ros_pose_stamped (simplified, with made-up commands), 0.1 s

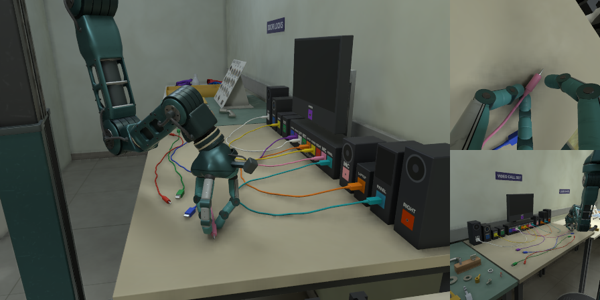R 239 -361 868, -18 -26 -95, -98 10 16, 24, tips 0 -11 153, 36 21 152, -8 4 152. Base. Camera 42 -922 1210, 36 88 -30, 92 -38 -3
pose: {position: {x: 0.2385, y: -0.3607, z: 0.8681}, orientation: {x: 0.671, y: -0.724, z: 0.033, w: 0.155}}
gripper: {position: 0.0240}
thumb: {thumb_x: 0.0000, thumb_y: -0.0107, thumb_z: 0.1525}
index: {index_x: 0.0357, index_y: 0.0206, index_z: 0.1520}
middle: {middle_x: -0.0077, middle_y: 0.0045, middle_z: 0.1524}
base: {forward: 0.0000, left: 0.0000, turn_left: 0.000}

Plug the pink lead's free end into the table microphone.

pose: {position: {x: 0.2390, y: -0.3595, z: 0.8679}, orientation: {x: 0.661, y: -0.713, z: 0.048, w: 0.228}}
gripper: {position: 0.0237}
index: {index_x: 0.0360, index_y: 0.0206, index_z: 0.1516}
middle: {middle_x: -0.0071, middle_y: 0.0039, middle_z: 0.1521}
base: {forward: 0.0001, left: 0.0000, turn_left: 0.000}
